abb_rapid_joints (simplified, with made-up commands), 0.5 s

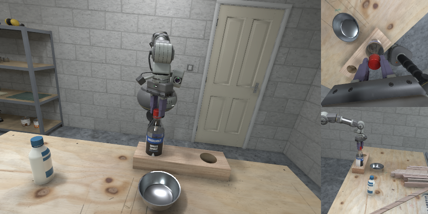R joints 47 65 14 40 -13 76 -136, 538 -453 248, 0 0 -100, -99 -15 0, 33. Torso joints 318. Camera 986 -848 484, -70 63 -34, 65 76 9
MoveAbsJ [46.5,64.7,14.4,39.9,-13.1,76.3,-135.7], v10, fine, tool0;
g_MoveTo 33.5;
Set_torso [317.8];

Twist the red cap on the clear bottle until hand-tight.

MoveAbsJ [44.1,64.2,6.9,40.1,-6.2,75.7,-91.4], v60, fine, tool0;
g_MoveTo 23.7;
